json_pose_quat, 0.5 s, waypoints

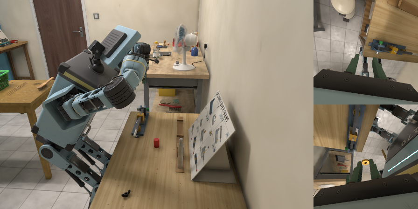R 319 11 263, -25 43 -87, -87 -49 0, 21. L 354 268 209, 0 -19 -98, 0 -98 19, 39. Base. Camera 569 -1184 732, -8 90 -43, 100 9 -1
{"right": {"position": [0.319, 0.011, 0.263], "rotation": [0.128, -0.835, 0.487, 0.222], "gripper": 0.021}, "left": {"position": [0.354, 0.268, 0.209], "rotation": [0.095, 0.996, -0.002, 0.000], "gripper": 0.039}, "base": [0.000, 0.000, 0.000]}

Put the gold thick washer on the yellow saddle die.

{"right": {"position": [0.354, 0.054, 0.137], "rotation": [0.132, -0.834, 0.486, 0.224], "gripper": 0.016}, "left": {"position": [0.354, 0.268, 0.210]}}
